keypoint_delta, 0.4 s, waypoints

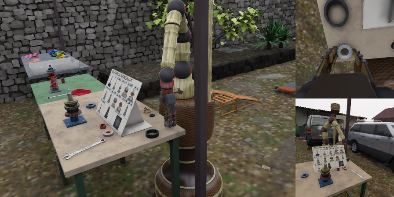R 78 625 1278, 1 100 1, -43 0 90, 56. Base. Camera 670, -3 35 94, 100 7 0

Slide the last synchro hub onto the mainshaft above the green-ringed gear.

R493357492496500507504500491 B500500500
